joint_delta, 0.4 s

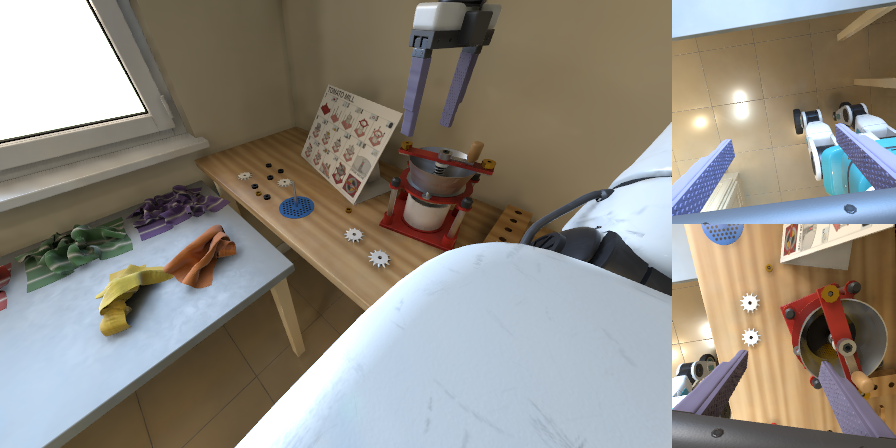R joints 15 126 -2 92 126 -102 18, 314 -506 314, 0 0 -100, -30 -95 0, 90. L joints 3 125 39 123 -38 98 -130, 257 270 308, 0 0 -100, 0 -100 0, 128. Torso joints 394. Base. Head -46 43. Camera 128 -59 468, 51 -52 -68, -72 -70 0

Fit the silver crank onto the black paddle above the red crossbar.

done
